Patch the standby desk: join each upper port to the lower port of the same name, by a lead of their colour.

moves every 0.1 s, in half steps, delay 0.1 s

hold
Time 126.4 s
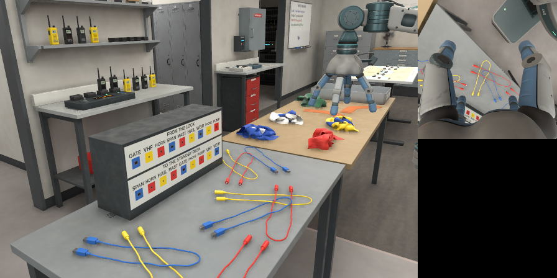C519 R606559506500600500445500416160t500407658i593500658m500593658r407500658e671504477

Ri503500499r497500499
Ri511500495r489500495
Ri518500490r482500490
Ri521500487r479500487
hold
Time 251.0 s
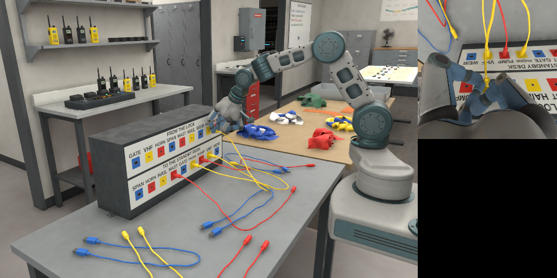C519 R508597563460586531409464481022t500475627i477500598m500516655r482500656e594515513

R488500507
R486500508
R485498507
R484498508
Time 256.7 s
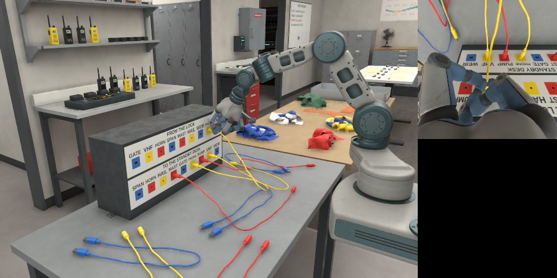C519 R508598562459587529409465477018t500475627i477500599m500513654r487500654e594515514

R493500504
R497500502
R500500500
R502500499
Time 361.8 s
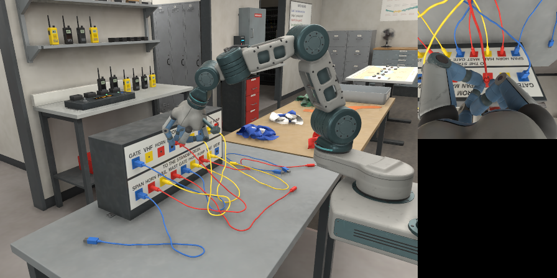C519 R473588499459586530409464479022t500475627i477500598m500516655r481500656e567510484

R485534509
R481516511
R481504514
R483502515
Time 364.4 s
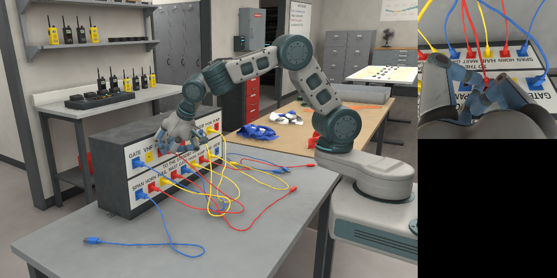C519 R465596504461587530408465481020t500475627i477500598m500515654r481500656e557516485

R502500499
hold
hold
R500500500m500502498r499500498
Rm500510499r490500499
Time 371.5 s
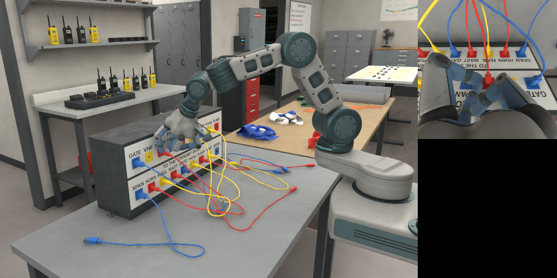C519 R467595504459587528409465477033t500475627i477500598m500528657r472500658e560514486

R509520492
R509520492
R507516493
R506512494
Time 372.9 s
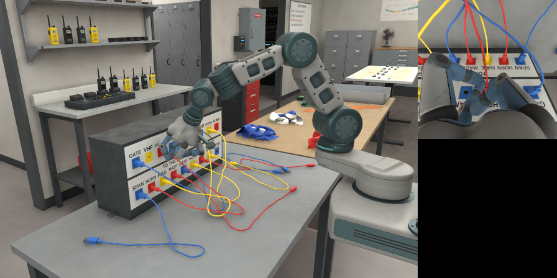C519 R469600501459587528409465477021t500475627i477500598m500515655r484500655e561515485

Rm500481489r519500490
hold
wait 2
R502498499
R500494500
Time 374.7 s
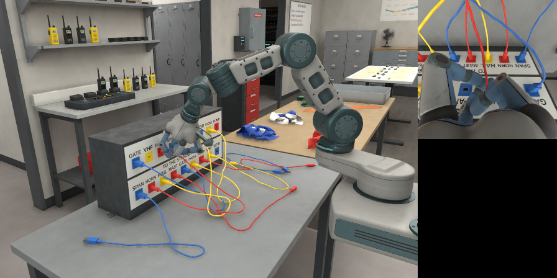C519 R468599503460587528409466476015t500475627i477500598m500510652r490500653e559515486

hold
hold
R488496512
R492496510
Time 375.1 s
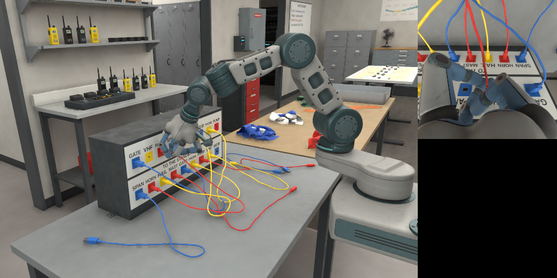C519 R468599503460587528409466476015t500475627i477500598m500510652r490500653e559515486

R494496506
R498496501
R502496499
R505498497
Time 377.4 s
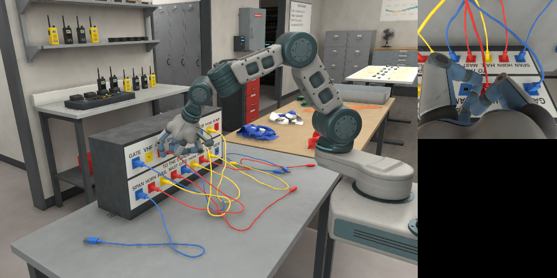C519 R469598502459587528409465477034t500475627i477500598m500529657r471500658e561514485

R553464463
R575466442500498500500
R555492417500496500500
R514524400500494500500
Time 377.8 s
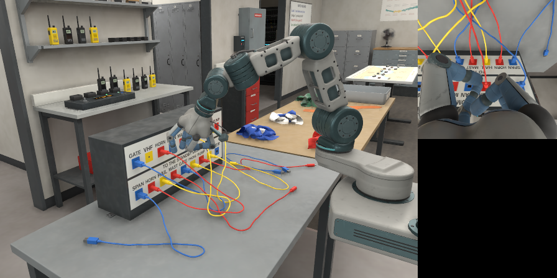C519 R480591492458586527410464475034t500475627i477500598m500529657r471500658e571509484

R476546393502494499500
R457548395502494499500
R446548400500494500500
R441548403500494500500
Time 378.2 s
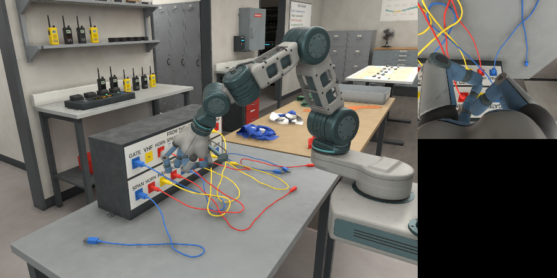C519 R475600470457586526411465470034t500475627i477500598m500529657r472500658e564511474

R436548403500494500500
R434548407498494501500e432554434
R430550412499494503500e434562435
R422548419499494503500
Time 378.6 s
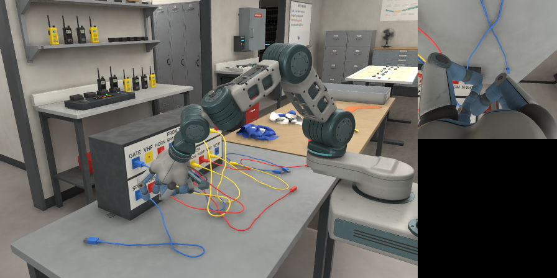C519 R461611449456587524412465467034t500475627i477500598m500529657r472500658e549521459

R410546429499492503500
R400542448499492503500
R393530490499492503500
R391518529499492503500
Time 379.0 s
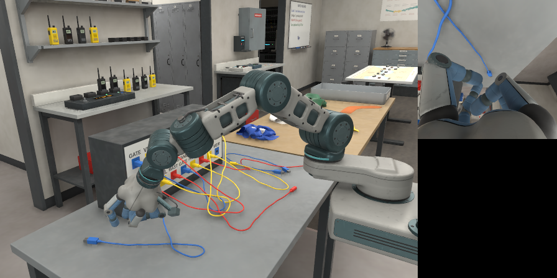C519 R441621436455586522414465463034t500475627i477500598m500529657r472500658e533536445

R403518552
R422522552499496503500
R449524536
R475524520
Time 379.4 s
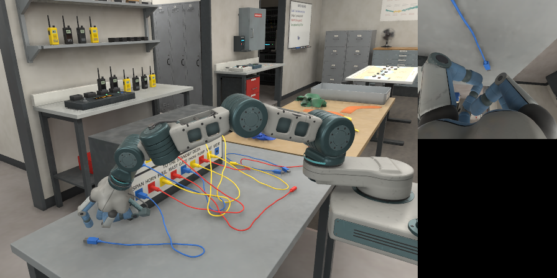C519 R422626445454586520415464460034t500475627i477500598m500529657r472500658e520551445

R491514508
R498504504501498502500
hold
hold
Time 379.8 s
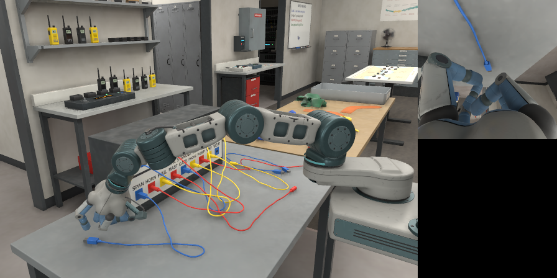C519 R420628446453586520416464459034t500475627i477500598m500529657r472500658e518555445

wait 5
R499498503
hold
hold
hold
R501506502500494500500
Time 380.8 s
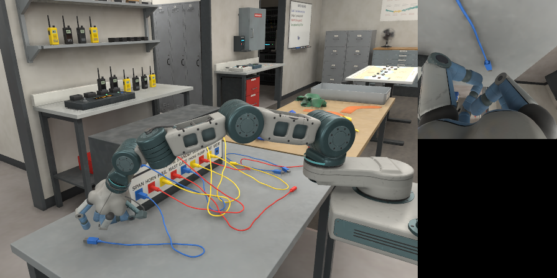C519 R420628446453586520416464459034t500475627i477500598m500529657r472500658e518555445

R500516504500488500500
R498530508500480500500
R497540507500474500500
R499542505500478500500
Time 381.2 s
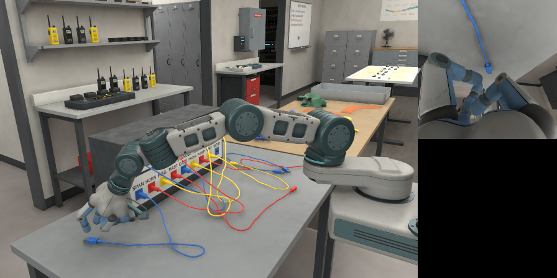C519 R420631447451586516420464452034t500475627i477500598m500529657r472500658e519555449

R499536505498484501500
R499528503498490501500
R501520502500494500500
R500512500
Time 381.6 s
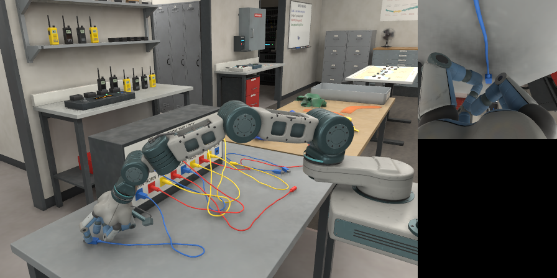C519 R420639448449586510427464442034t500475627i477500598m500529657r472500658e518557453

R500506500
hold
R500500500
hold
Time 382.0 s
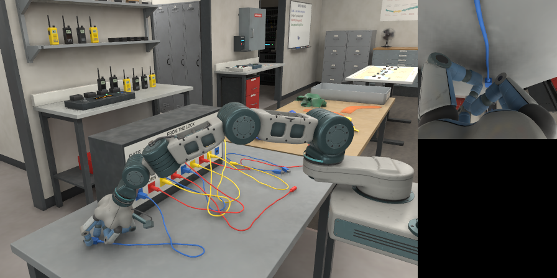C519 R420641448449586509428464441034t500475627i477500598m500529657r472500658e518558453

hold
Rm500489500r511500500
Rm500484496r517500495
Rm500483495r518500494
Rm500480491r520500490
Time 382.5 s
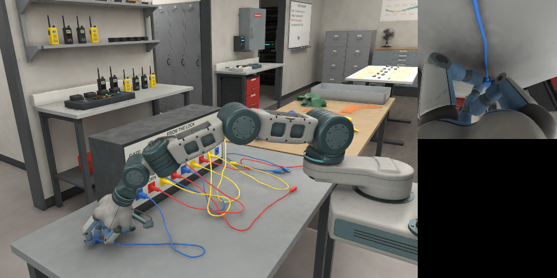C519 R420641448449586509428464441027t500475627i477500598m500522657r479500657e518558453

Rm500479489r522500488
hold
hold
Rr520500489
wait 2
R502484499
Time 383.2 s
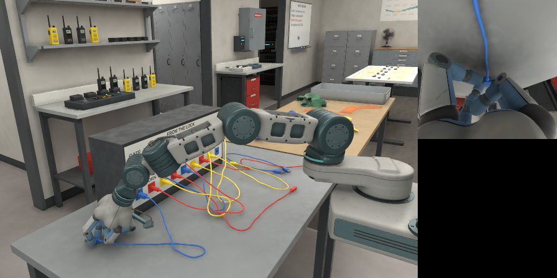C519 R420641448449586509427464441026t500475627i477500598m500521657r480500657e518558453

R507462496
R525432483500504500500e528448499
R545414470500506500500e541428494
R564412456500508500500e553420487
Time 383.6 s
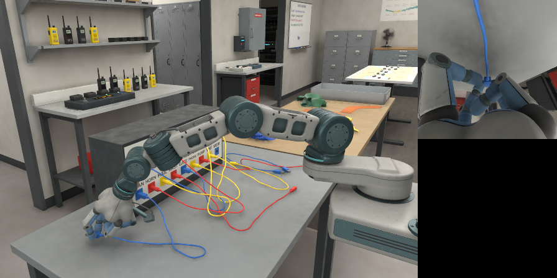C519 R422634446449586510427464442026t500475627i477500598m500521657r480500657e521552453

R578424452500510500500
R590432466500510500500
R594434492502512499500
R592438524501514497500
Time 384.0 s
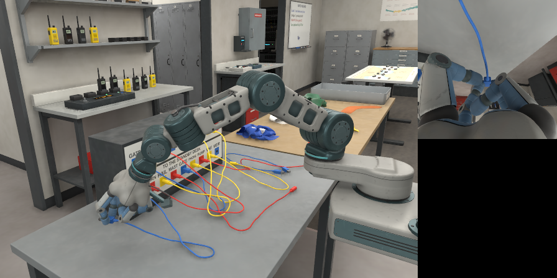C519 R438617437449585513424462447026t500475627i477500598m500521657r480500657e533535451

R586442546501514497500
R580446566499512498500
R576448575499512498500
R573452582501512497500
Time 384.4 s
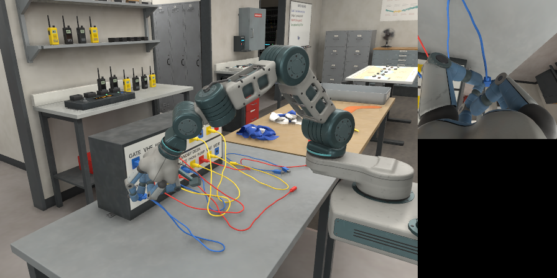C519 R456604446450585517420462454026t500475627i477500598m500521657r480500657e549521459

R569454587501512497500
R567456590501510497500
R564458592501510497500
R562458593500510500500
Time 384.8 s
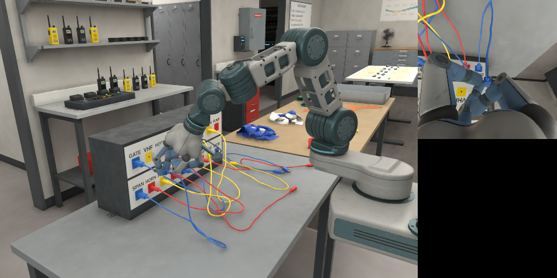C519 R471594464452585521416463461026t500475627i477500598m500521657r480500657e564511472

R560458594500512500500
R560458594501512497500
R556460595501512497500
R548460597499512498500
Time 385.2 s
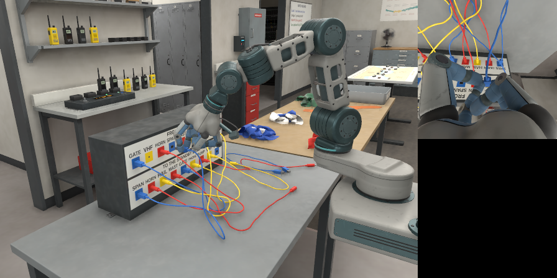C519 R485585484454585525413463468026t500475627i477500598m500521657r480500657e579506483

R534462598500512500500
R494480581502508499500
R455498560502506499500
R449508539
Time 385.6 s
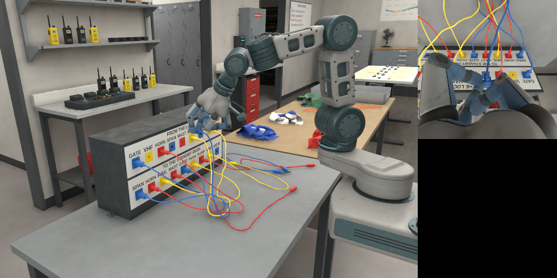C519 R491578504456585528411463474026t500475627i477500598m500521657r480500657e587505490

R467508523500502500500
R487502510
hold
R499500498
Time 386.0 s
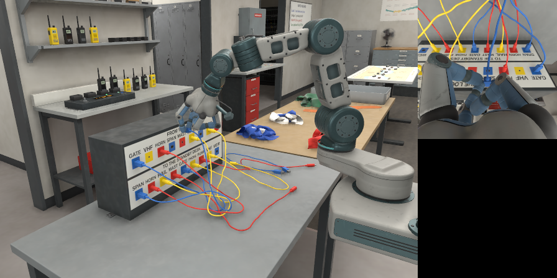C519 R483579510457586529410463476026t500475627i477500598m500521657r480500657e579506490

hold
hold
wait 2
R498512501
R497526502
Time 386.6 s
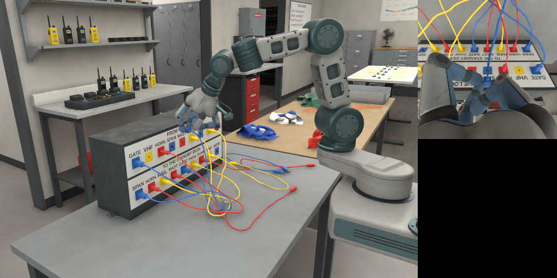C519 R483579510457586529410463476026t500475627i477500598m500521657r480500657e580506490

R493548504501500502500e485512507
R491562505
R493562507
R490552506
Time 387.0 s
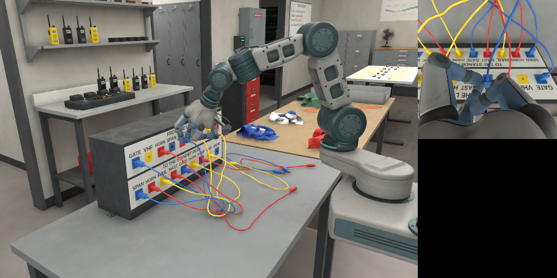C519 R481590511457585529410463476026t500475627i477500598m500521657r480500657e576508491

R486534511
R481518514
R480506513
R481502511
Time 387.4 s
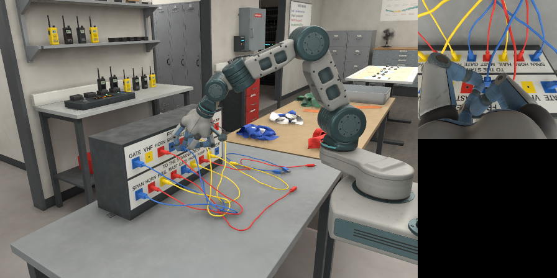C519 R478597513457585529410463476026t500475627i477500598m500521657r480500657e571511491

R486500511
R489500509
R493498504
R497498502501500502500
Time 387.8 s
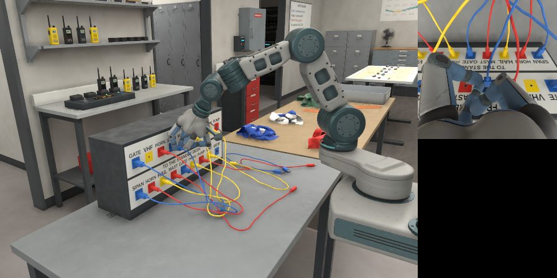C519 R475597515457585529410463476026t500475627i477500598m500521657r480500656e568512492

hold
hold
R496500505
R491500508
R487500510
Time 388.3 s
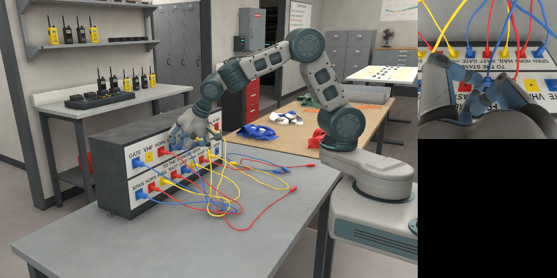C519 R475597516456585529411462475026t500475627i477500598m500521657r480500656e568512492

R486502511
R487500513
R485500514
R482502516
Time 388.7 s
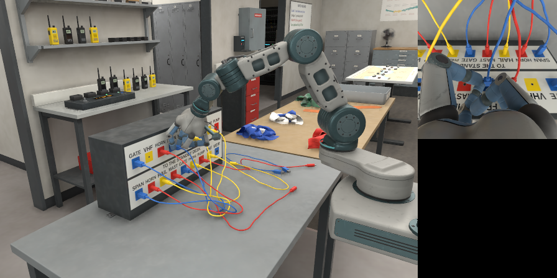C519 R473597516456585529411463475026t500475627i477500598m500520657r481500656e566513492

R481502519
R482502520
hold
hold
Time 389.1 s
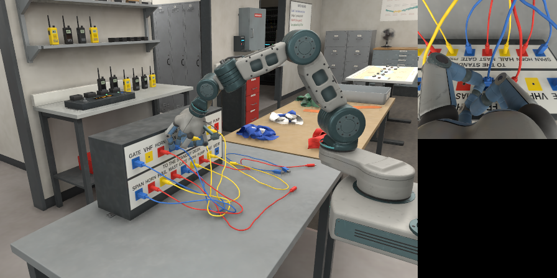C519 R472597517457585529411463475026t500475627i477500598m500520656r481500656e565513493

hold
hold
R490500511
R494500506
R498500504
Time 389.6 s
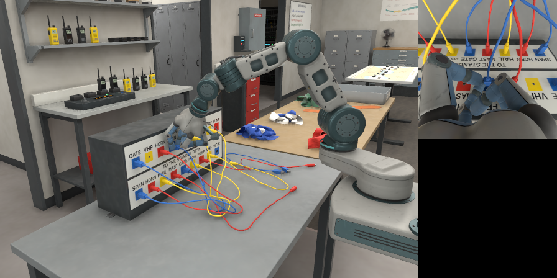C519 R472597517456585529411463475026t500475627i477500598m500520656r481500656e566513493

R501500502
R504500500
R505500497
R505500497
